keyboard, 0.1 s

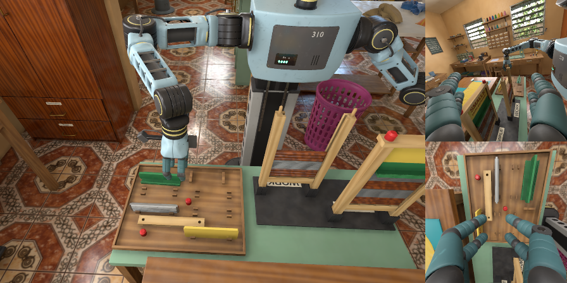R -94 551 416, -5 100 -9, 4 9 100, 30, tips 19 -23 131, 19 23 131, -19 23 131, -19 -23 131. L 597 261 549, -95 7 -31, -29 22 93, 112, tips 19 66 131, 19 -66 131, -19 -66 131, -19 66 131. Base. Camera 1556, 1 73 69, 100 -1 0

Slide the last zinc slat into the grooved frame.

R> a12 f21 s1 i1 x1
